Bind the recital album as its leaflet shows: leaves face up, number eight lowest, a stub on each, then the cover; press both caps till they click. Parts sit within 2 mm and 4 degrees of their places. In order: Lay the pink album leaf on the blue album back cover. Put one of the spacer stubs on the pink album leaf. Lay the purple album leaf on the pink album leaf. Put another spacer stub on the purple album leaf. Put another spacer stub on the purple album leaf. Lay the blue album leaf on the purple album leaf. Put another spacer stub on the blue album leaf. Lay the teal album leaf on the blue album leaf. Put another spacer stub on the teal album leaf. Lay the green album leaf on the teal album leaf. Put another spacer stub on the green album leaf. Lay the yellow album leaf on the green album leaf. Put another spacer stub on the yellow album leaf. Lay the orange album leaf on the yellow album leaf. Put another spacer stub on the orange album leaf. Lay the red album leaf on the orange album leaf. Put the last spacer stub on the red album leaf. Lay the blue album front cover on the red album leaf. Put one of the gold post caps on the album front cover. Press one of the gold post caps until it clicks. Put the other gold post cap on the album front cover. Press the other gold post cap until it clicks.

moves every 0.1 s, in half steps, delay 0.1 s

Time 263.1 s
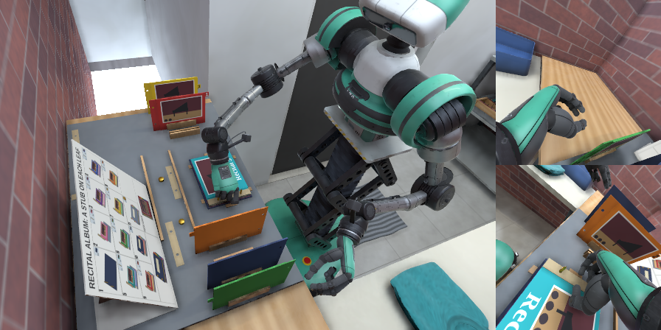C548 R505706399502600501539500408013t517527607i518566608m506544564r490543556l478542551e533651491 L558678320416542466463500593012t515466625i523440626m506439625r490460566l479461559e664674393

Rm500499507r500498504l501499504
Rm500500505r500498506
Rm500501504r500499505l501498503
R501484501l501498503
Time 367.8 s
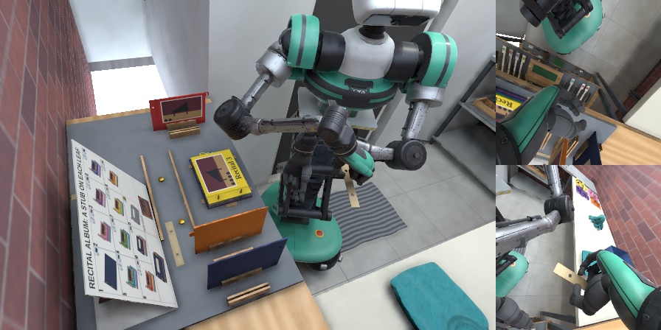C548 R582650379500600500600500495009t517530606i519563608m506545563r490543556l478542551e504643424 L559686389494547412502412453012t514467624i524440625m507440625r490460566l479461559e639656414

hold
B500500498
B500501493
B501503484
R500498500t501507497 B502505474
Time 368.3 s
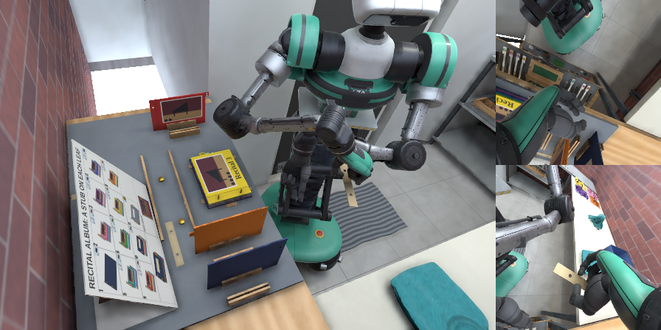C548 R581650379500600500600500494009t517530606i519563608m506545563r490543556l478542551e504643425 L558686389493547412501412453012t514467624i524440625m507440625r490460566l479461559e639656414

B503506466
B503508458
B503509451
B504510444
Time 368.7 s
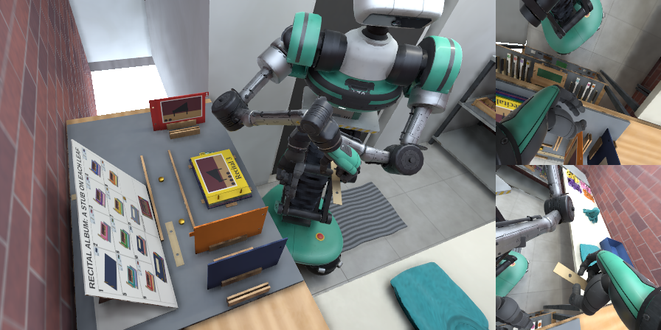C548 R573650380500600500598500482009t518530607i519563608m506545563r490543556l478542551e502643434 L551686393483547413496412453012t514467624i524440625m507440625r490460566l479461559e635656409

B505511437
B505512431
B506513427
R500498500 B506513424
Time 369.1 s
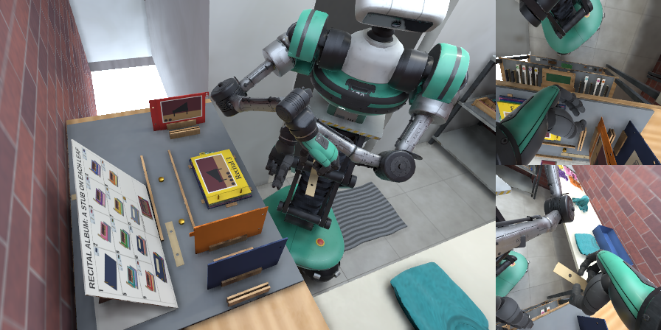C548 R559650385500600500593500464009t518530607i519563608m506545563r490543556l478542551e500643451 L541686402467547418487412455012t514467624i524440625m507440625r490460566l479461559e626656401

B506514421
B506514419
B506514418
B506514419
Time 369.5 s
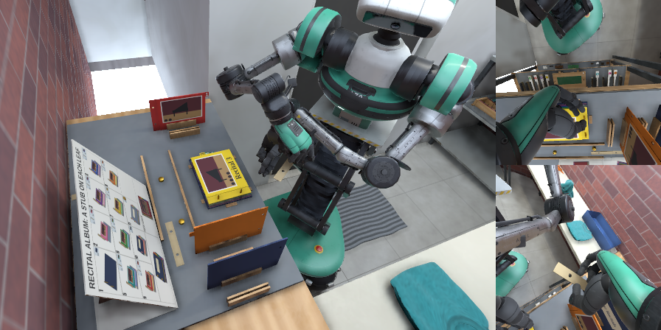C548 R544650395500600499582500442009t518530607i519563608m506545563r490543556l478542551e502643472 L530686415448547429477412459012t514467624i524440625m507440625r490460566l479461559e613656394

B506514420
B506514423
B506513426
B506512430
